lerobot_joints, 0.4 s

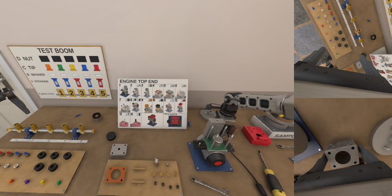R joints 86 55 -119 57 -72 62 -70, 492 -481 38, 0 1 -100, 93 -37 0, 94. L joints 135 75 -118 116 -89 91 -99, 410 361 312, 27 11 -96, 66 -74 10, 110. Torso joints 446. Base. Camera 128 -14 539, 82 -13 -55, -16 -99 0
{"right_j1.pos": 86.0, "right_j2.pos": 54.6, "right_j3.pos": -119.2, "right_j4.pos": 56.6, "right_j5.pos": -72.4, "right_j6.pos": 61.8, "right_j7.pos": -70.1, "right_grip.pos": 85, "left_j1.pos": 134.8, "left_j2.pos": 75.1, "left_j3.pos": -117.9, "left_j4.pos": 116.3, "left_j5.pos": -88.5, "left_j6.pos": 90.8, "left_j7.pos": -99.2, "left_grip.pos": 100, "t1.pos": 446.1, "forward.pos": 0.0, "left.pos": 0.0, "turn_left.pos": 0.0}

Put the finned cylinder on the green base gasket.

{"right_j1.pos": 86.4, "right_j2.pos": 54.8, "right_j3.pos": -119.3, "right_j4.pos": 56.9, "right_j5.pos": -72.6, "right_j6.pos": 62.1, "right_j7.pos": -70.0, "right_grip.pos": 58, "left_j1.pos": 134.8, "left_j2.pos": 75.1, "left_j3.pos": -117.9, "left_j4.pos": 116.3, "left_j5.pos": -88.5, "left_j6.pos": 90.9, "left_j7.pos": -99.2, "left_grip.pos": 100, "t1.pos": 446.2, "forward.pos": -0.2, "left.pos": 0.0, "turn_left.pos": 0.0}
